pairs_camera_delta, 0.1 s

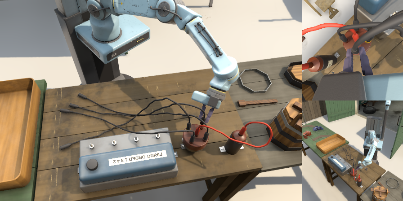R 204 70 890, -33 92 20, -90 -37 22, 15. Base. Camera 923, 0 -58 -82

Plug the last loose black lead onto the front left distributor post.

position x=+0 y=+5 z=+6 rotation rx=-0.1 ry=-0.2 rz=+0.1 grip=-15 | base forward=+0 left=+0 turn_left=+0.0
